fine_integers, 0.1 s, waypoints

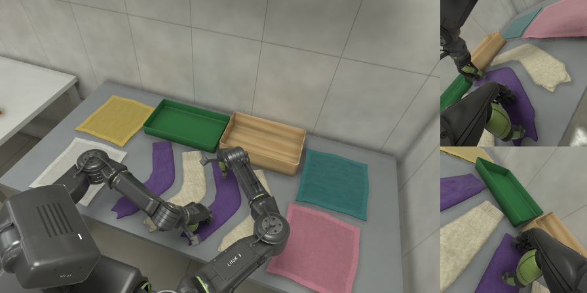R 634 -162 28, 0 1 -100, 88 47 0, 57, tips 15 11 124, 21 83 126, 4 83 125, -12 84 122, -28 85 109. L 365 -166 23, -1 0 -100, -89 45 1, 57, tips 15 -11 124, 21 -83 126, 4 -83 125, -12 -84 122, -27 -86 109. Base. Camera -68 -357 972, 64 19 -74, 32 -95 3
63379,-16240,2785,-16187,-26814,-174,5692,1494,1120,12434,2096,8292,12552,406,8332,12543,-1245,8380,12176,-2771,8543,10870,36483,-16620,2344,16413,-26751,-107,5720,1515,-1078,12436,2100,-8295,12560,409,-8301,12542,-1244,-8389,12166,-2734,-8568,10891,0,0,0

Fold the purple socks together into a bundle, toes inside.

63381,-16233,2044,-16331,-26836,-144,5747,1508,1098,12435,2095,8355,12549,404,8261,12540,-1248,8361,12175,-2780,8568,10958,36474,-16613,1831,16409,-26788,-128,5707,1528,-1045,12437,2096,-8315,12560,406,-8260,12540,-1249,-8419,12166,-2774,-8507,10882,37,-8,0
